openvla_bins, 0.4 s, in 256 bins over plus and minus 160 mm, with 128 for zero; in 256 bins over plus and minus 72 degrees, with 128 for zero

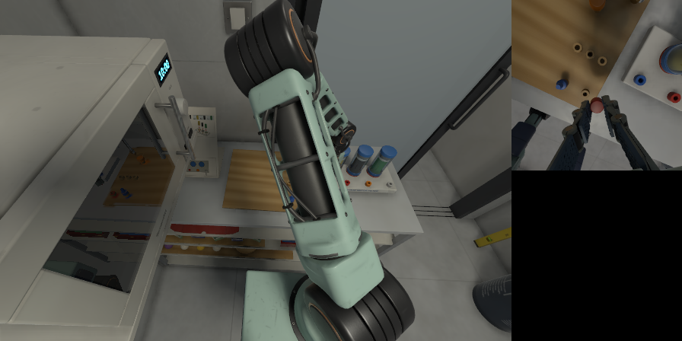R 221 61 779, 1 61 79, 78 -50 38, 22. Base. Camera 761, 0 -61 -79

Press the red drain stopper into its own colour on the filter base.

195 97 132 128 142 147 0 128 128 128
